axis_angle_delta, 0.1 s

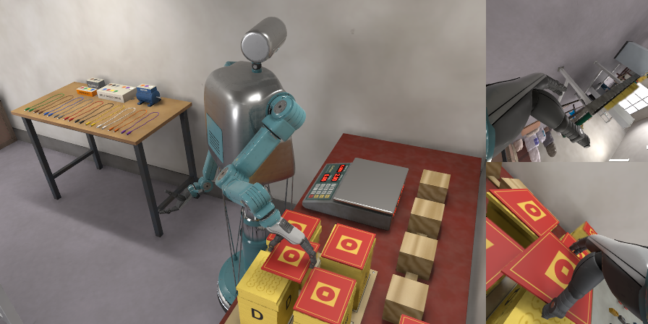R -145 -600 1031, -1 -4 -100, 62 -79 3, 96, tips 15 -22 117, 21 113 120, 4 113 122. L -379 237 739, -92 2 39, 39 1 92, 96, tips 15 12 123, 21 -106 124, 4 -106 125. Base. Camera -570 -1356 1933, 30 78 -54, 91 -40 -7

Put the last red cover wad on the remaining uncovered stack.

right position: -4.8 0.6 -0.8; rotation: 0.31 0.94 -0.16 0.4; thumb: 0.0 0.0 -0.1; index: 0.0 -0.4 0.2; middle: 0.0 -0.2 0.0
left position: 0.0 0.0 0.0
base: 0.0 0.0 0.0
